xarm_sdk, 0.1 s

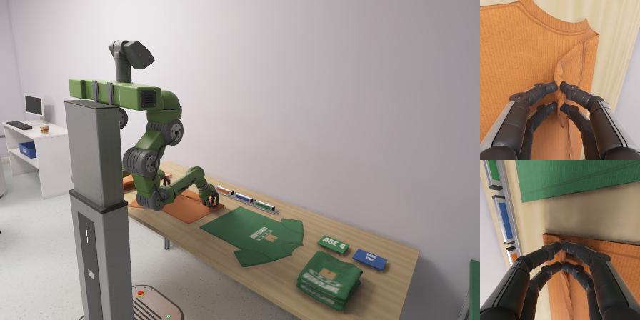R 444 -157 33, 57 -2 -82, -82 2 -57, 0, tips 18 -4 147, 18 10 146, -18 11 147, -18 -4 147. L 378 176 43, 57 -1 -82, 82 -2 57, 0, tips 19 5 148, 18 -10 146, -18 -10 147, -18 5 148. Base. Camera -661 -1125 733, 77 57 -29, 60 -79 6
right.set_servo_cartesian([443.9, -157.2, 32.7, -144.9, -0.1, -91.4])
right.set_gripper_position(0)
right.move_thumb(18.5, -4.2, 147.1)
right.move_index(18.4, 10.3, 146.2)
right.move_middle(-18.4, 10.7, 146.6)
right.move_ring(-18.4, -4.5, 146.9)
left.set_servo_cartesian([378.4, 175.9, 42.8, 145.1, -0.1, 88.7])
left.set_gripper_position(0)
left.move_thumb(18.5, 4.9, 147.8)
left.move_index(18.4, -10.5, 146.3)
left.move_middle(-18.4, -9.9, 146.6)
left.move_ring(-18.4, 4.8, 147.5)
base.move(0.0, 0.0, 0.0)

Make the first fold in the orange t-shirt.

right.move_thumb(18.5, 22.7, 130.2)
right.move_index(18.4, -25.7, 124.2)
right.move_middle(-18.4, -25.7, 123.3)
right.move_ring(-18.4, 32.1, 121.0)
left.set_servo_cartesian([377.8, 176.5, 40.6, 145.1, -0.1, 88.7])
left.move_thumb(18.5, -23.1, 129.8)
left.move_index(18.4, 27.0, 123.0)
left.move_middle(-18.4, 26.1, 123.6)
left.move_ring(-18.4, -33.0, 119.8)
base.move(-0.2, -0.2, 0.0)
